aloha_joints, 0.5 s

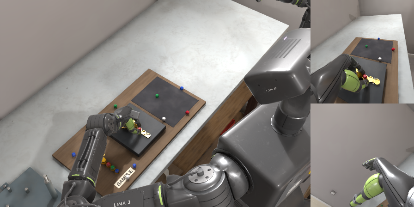R joints 40 36 34 133 -97 85 -86, 368 -255 489, 30 95 6, 95 -30 7, 96, tips 15 -12 123, 21 106 124, 4 106 125, -13 107 122, -28 104 102. L joints 59 53 -73 105 91 -45 10, 442 107 49, -28 -36 -89, -78 63 -1, 7, tips 16 -30 124, 16 -60 126, 6 -44 67, -10 -41 60, -21 -40 55. Torso joints 384. Camera -157 536 1093, 48 -41 -78, -65 -76 0
[1.030, 0.930, -1.276, 1.829, 1.588, -0.788, 0.179, 0.08, 0.016, -0.030, 0.124, 0.016, -0.060, 0.126, 0.006, -0.044, 0.067, -0.010, -0.041, 0.060, -0.021, -0.040, 0.055, 0.704, 0.625, 0.600, 2.329, -1.691, 1.484, -1.501, 1.00, 0.015, -0.012, 0.123, 0.021, 0.106, 0.124, 0.004, 0.106, 0.125, -0.013, 0.107, 0.122, -0.028, 0.104, 0.102, 0.384]

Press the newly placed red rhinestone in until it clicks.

[1.065, 0.935, -1.293, 1.886, 1.480, -0.807, 0.271, 0.08, 0.015, -0.030, 0.124, 0.015, -0.063, 0.126, 0.006, -0.043, 0.073, -0.010, -0.040, 0.065, -0.021, -0.040, 0.058, 0.704, 0.625, 0.601, 2.329, -1.691, 1.484, -1.501, 1.00, 0.015, -0.012, 0.123, 0.021, 0.106, 0.124, 0.004, 0.106, 0.125, -0.013, 0.107, 0.122, -0.028, 0.104, 0.102, 0.384]
